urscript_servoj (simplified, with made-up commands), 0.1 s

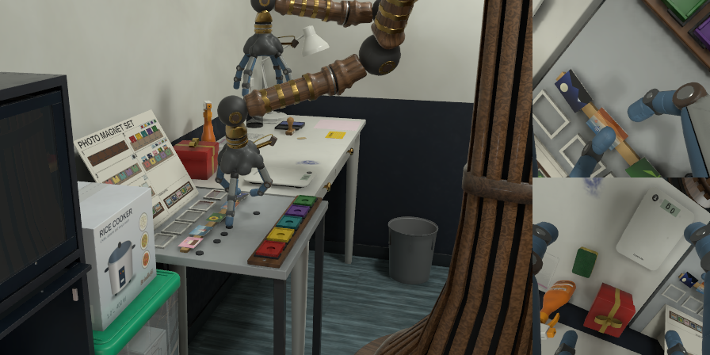R joints 34 52 -73 83 50 -99 -51, 745 -177 302, 0 0 -100, 0 100 0, 195, tips 0 -110 179, 109 0 179, 0 109 179, -109 0 179. L joints -60 39 108 85 -20 -84 -29, 590 168 49, 9 -33 -94, -97 -26 0, 28, tips 0 24 163, 143 0 160, 0 -23 163, -145 0 159. Torso joints 597. Base. Camera -343 1548 631, 50 -81 -30, -85 -53 0
right: servoj([0.6018, 0.9142, -1.2746, 1.4474, 0.8725, -1.7229, -0.8828])
right: rq_move(0)
right: set_thumb([0.000, -0.110, 0.179])
right: set_index([0.109, 0.000, 0.179])
right: set_middle([0.000, 0.109, 0.179])
right: set_ring([-0.109, 0.000, 0.179])
left: servoj([-1.0476, 0.6814, 1.8893, 1.4785, -0.3549, -1.4592, -0.5143])
left: rq_move(218)
left: set_thumb([0.000, 0.024, 0.163])
left: set_index([0.143, 0.000, 0.160])
left: set_middle([0.000, -0.023, 0.163])
left: set_ring([-0.145, 0.000, 0.159])
set_torso([0.597])
set_base([0.000, 0.000, 0.0000])

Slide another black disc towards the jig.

left: servoj([-1.0856, 0.6779, 1.9221, 1.5044, -0.3414, -1.4615, -0.5197])
left: set_thumb([0.000, 0.025, 0.163])
left: set_index([0.147, 0.000, 0.157])
left: set_ring([-0.146, 0.000, 0.158])
set_base([0.000, 0.000, -0.0003])
